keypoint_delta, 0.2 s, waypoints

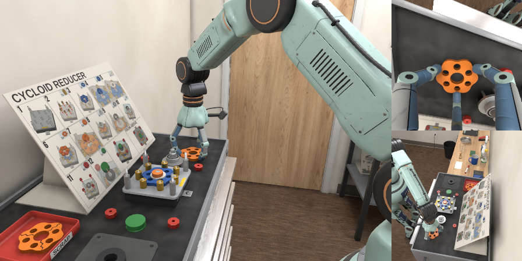R -8 405 841, 0 100 0, -44 0 -90, 68, tips 0 -41 147, 36 21 147, -37 22 147. Base. Camera 1380, 0 37 93, 100 0 0

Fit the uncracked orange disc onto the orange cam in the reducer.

R501498500486500476510500524t500522493i474484489m527485490 B500500500
